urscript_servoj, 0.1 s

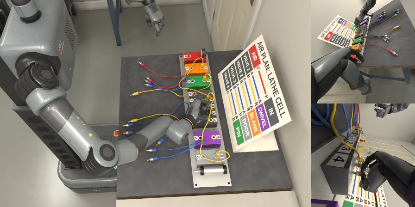R joints 42 52 -77 88 66 20 -66, 665 -108 82, 89 20 -41, -10 96 25, 1, tips 15 33 108, 25 56 111, 6 45 63, -14 43 56. L joints 29 104 -57 120 122 -29 -53, 439 355 124, 1 1 -100, -57 82 0, 39, tips 17 -8 116, 27 -84 117, 6 -44 75, -13 -40 66. Torso joints 723. Base. Camera 451 -737 1137, -2 54 -84, 100 -4 -5
servoj([0.7287, 0.9040, -1.3364, 1.5306, 1.1467, 0.3429, -1.1469]) # right
rq_move(254) # right
set_thumb([0.015, 0.033, 0.108]) # right
set_index([0.025, 0.056, 0.111]) # right
set_middle([0.006, 0.045, 0.063]) # right
set_ring([-0.014, 0.043, 0.056]) # right
servoj([0.5086, 1.8154, -0.9960, 2.0938, 2.1367, -0.5035, -0.9215]) # left
rq_move(150) # left
set_thumb([0.017, -0.008, 0.116]) # left
set_index([0.027, -0.084, 0.117]) # left
set_middle([0.006, -0.044, 0.075]) # left
set_ring([-0.013, -0.040, 0.066]) # left
set_torso([0.723])
set_base([0.000, 0.000, 0.0000])

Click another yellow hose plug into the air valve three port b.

servoj([0.7565, 0.8784, -1.3994, 1.4618, 1.1145, 0.4229, -1.0635]) # right
rq_move(255) # right
set_thumb([0.021, 0.058, 0.093]) # right
set_index([0.023, 0.032, 0.092]) # right
servoj([0.5103, 1.8106, -0.9960, 2.0897, 2.1325, -0.5071, -0.9175]) # left
rq_move(149) # left
set_index([0.027, -0.085, 0.117]) # left
set_base([0.000, 0.000, -0.0001])
